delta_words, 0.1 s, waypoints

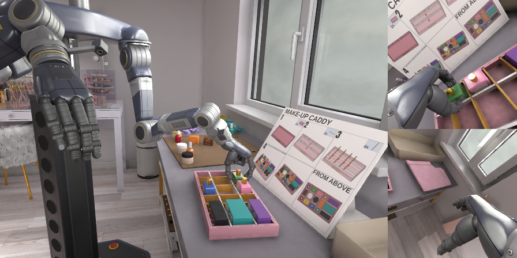R -196 131 411, 0 100 0, 68 0 -73, 96, tips 15 -12 123, 21 106 124, 4 106 125, -13 107 122, -28 104 102. L 161 353 784, 0 100 -1, -99 -1 -13, 44, tips 15 -18 124, 24 -76 125, 6 -77 126, -10 -41 60, -22 -40 54. Base. Camera 1143, 1 24 97, 100 -2 0

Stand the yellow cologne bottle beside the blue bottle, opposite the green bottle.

R right 1 ccw 1 L up 6 open 1t500500500i500500500m500500500r500500504l500501503 B500500500
